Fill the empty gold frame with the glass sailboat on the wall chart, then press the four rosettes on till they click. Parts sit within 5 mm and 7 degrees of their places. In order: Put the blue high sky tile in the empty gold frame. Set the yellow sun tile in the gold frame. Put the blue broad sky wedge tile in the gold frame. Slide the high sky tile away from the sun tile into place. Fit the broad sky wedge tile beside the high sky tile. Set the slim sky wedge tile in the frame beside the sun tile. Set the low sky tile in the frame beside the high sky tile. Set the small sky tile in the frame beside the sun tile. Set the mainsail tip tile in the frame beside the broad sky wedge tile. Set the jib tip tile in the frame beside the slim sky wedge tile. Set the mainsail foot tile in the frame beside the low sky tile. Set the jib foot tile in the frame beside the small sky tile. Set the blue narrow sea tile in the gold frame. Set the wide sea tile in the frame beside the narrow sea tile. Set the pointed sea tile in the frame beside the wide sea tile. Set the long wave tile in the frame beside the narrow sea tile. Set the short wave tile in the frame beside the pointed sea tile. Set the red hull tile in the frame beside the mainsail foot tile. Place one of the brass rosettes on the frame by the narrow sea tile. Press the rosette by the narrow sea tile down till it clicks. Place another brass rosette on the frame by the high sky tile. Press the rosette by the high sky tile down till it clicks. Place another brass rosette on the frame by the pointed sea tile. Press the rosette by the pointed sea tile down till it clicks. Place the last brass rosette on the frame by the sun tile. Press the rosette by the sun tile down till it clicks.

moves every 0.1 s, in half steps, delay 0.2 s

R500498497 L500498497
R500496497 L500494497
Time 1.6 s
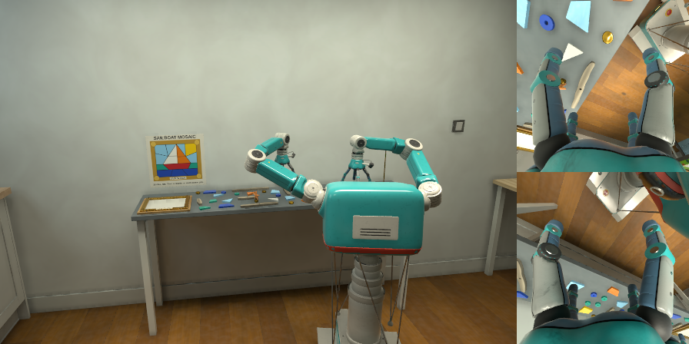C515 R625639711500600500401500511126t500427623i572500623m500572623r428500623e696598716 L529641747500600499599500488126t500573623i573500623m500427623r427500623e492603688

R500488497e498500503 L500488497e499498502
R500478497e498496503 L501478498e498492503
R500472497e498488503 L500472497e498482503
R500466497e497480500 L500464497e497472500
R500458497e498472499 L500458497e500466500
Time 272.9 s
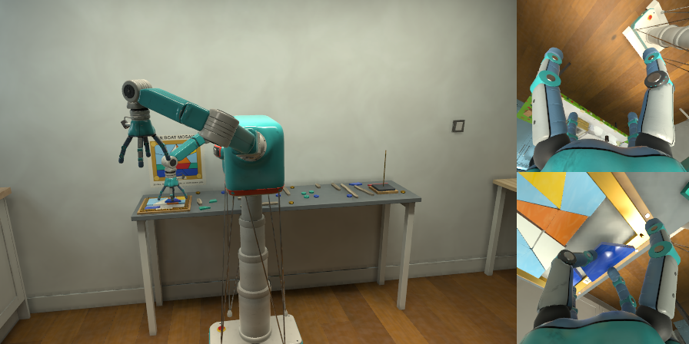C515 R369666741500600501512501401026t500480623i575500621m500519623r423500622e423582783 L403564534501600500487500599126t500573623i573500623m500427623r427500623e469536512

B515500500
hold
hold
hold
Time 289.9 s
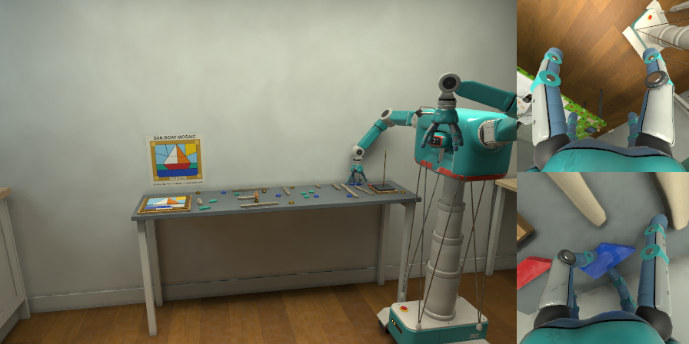C515 R660678839500600501464499593026t500480622i581500620m500520622r418500620e708570833 L661563568501600500487500599126t500573623i573500623m500427623r427500623e724536546

R500488500
R500480497
R497454480500502500500
R493432458
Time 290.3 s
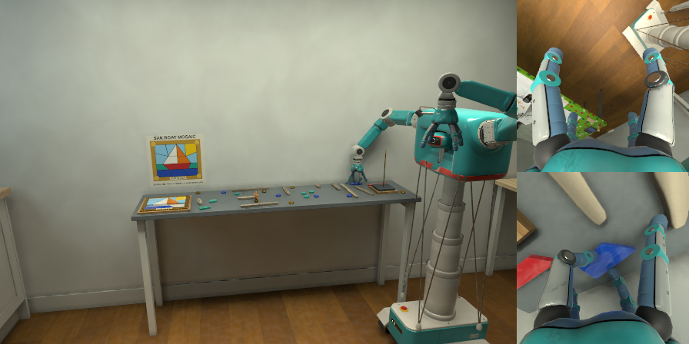C515 R660676839500600501464499593026t500480623i581500620m500519622r420500620e708568833 L661563569501600500487500599126t500573623i573500623m500427623r427500623e724536546

R484442430500504500500
R475468408500506500500
R468490393500508500500
R463498387500508500500
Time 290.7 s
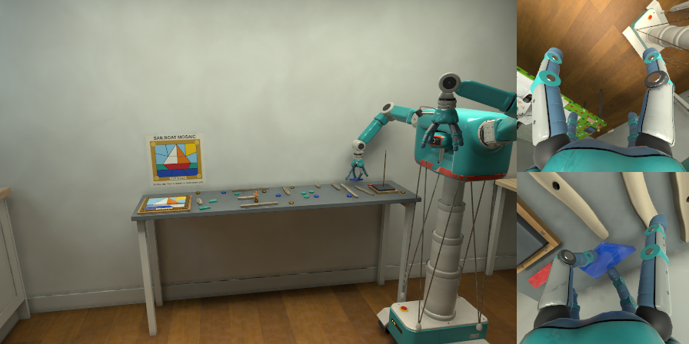C515 R657666825500600501467499594026t500480623i581500620m500519622r420500620e708561833 L661563568501600500487500599126t500573623i573500623m500427623r427500623e724536546

R463498383499510502500
R463498383499510502500
R464498386500508500500
R462498384500508500500e445560470
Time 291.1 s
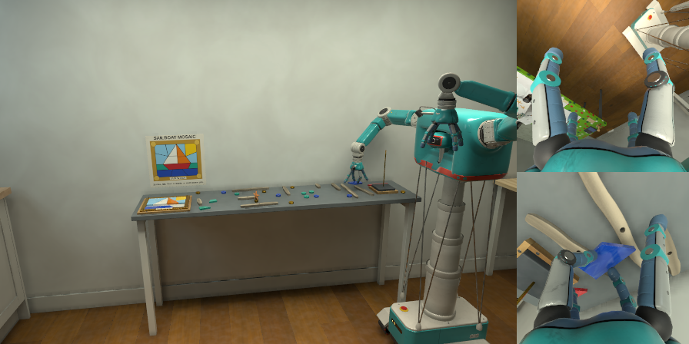C515 R650666804499600501473499596026t500480623i581500620m500519622r420500620e703568832 L661563568501600500487500599126t500573623i573500623m500427623r427500623e724536546

R462500384500508500500e438556463
R465500384500508500500
R467498385500510500500
R466498387499510502500
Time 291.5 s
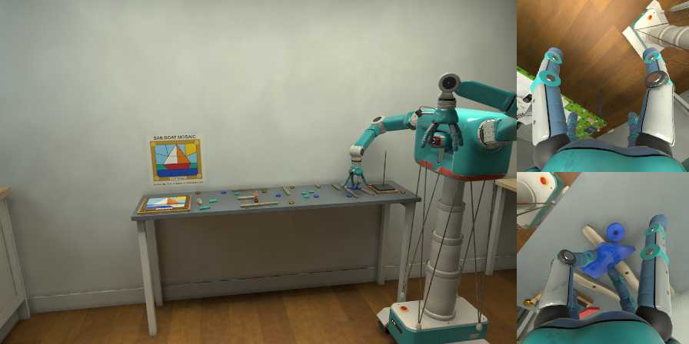C515 R642666779500600501478499598026t500480623i581500620m500519622r420500620e691581825 L661564568501600500487500599126t500573623i573500623m500427623r427500623e724536546

R466498390499508502500
R469498399500506500500
R478498425500506500500
R487498453
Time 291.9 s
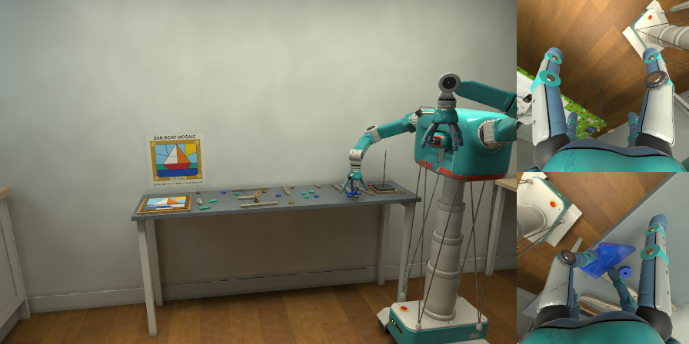C515 R634666755500600501485499599026t500480623i581500620m500519622r420500620e678593813 L661563568501600500487500599126t500573623i573500623m500427623r427500623e724536546

R495496479
hold
hold
R502498501
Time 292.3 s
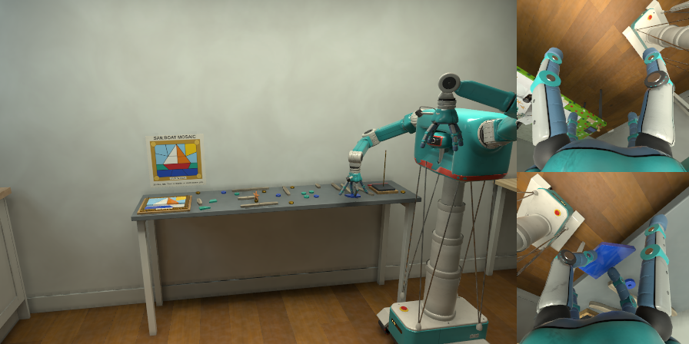C515 R631666746500600501487499599026t500480623i581500620m500519622r420500620e671597804 L661563568501600500487500599126t500573623i573500623m500427623r427500623e724536546

hold
B502500500
B507500500
B512500500
B516500500
B520500500
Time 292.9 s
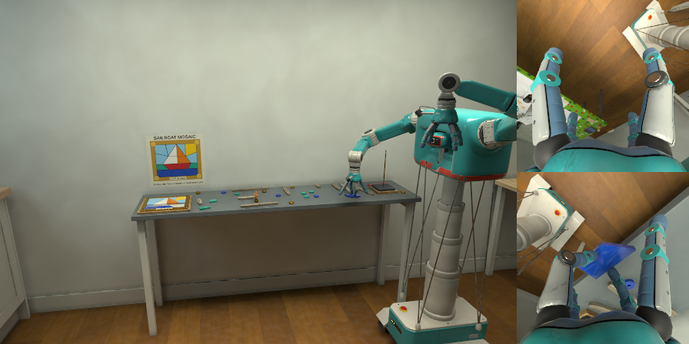C515 R630666746499600501487499599026t500480623i581500620m500519622r420500620e670597804 L660563568501600500487500599126t500573623i573500623m500427623r427500623e722536546

B525500500
B530500500
R498498499 B535500501
B540500501
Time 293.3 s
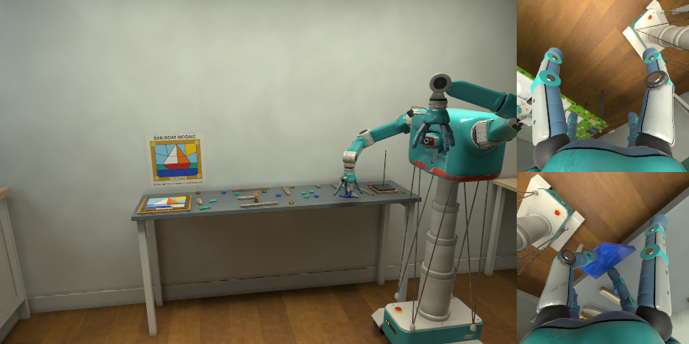C515 R620666745500600501487499599026t500480623i581500620m500519622r420500620e658597802 L650563567501600500487500599126t500573623i573500623m500427623r427500623e710536544

B544500501
B547500501
B551500501
B555500501
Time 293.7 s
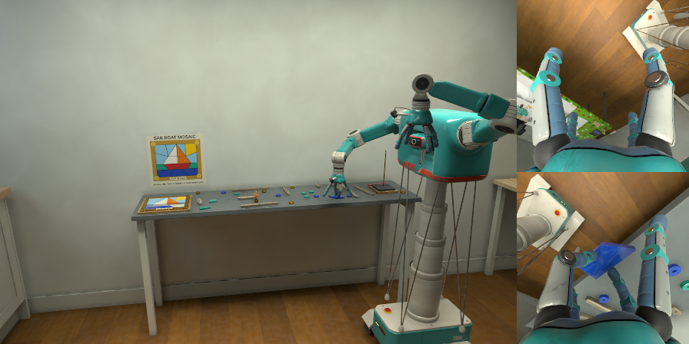C515 R603666742500600501487499599026t500480623i581500620m500519622r420500620e640597800 L632563565501600500487500599126t500573623i573500623m500427623r427500623e692536542

B558500501
B562500501
B564500502
B567500502
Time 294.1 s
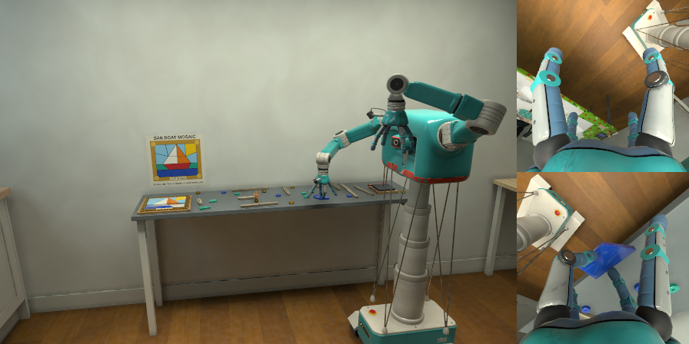C515 R579666739500600501487499599026t500480623i581500620m500519622r420500620e615597797 L608563561501600500487500599126t500573623i573500623m500427623r427500623e668536539

B568501501
B571501501
B573501499
B574500498
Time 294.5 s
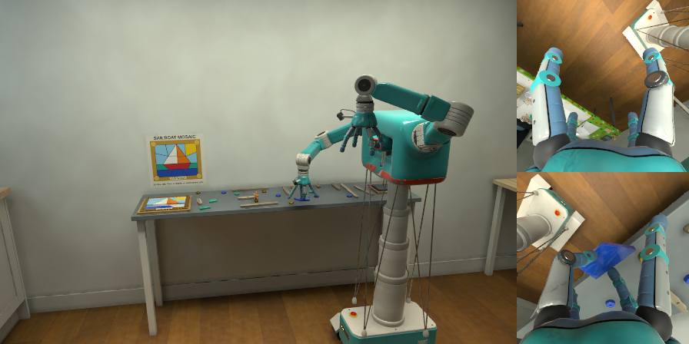C515 R553666735500600501486499599026t500480623i581500620m500519622r420500620e593597793 L584563558501600500486500599126t500573623i573500623m500427623r427500623e647536536

B575500498
B576500499
B576500499
B575500499
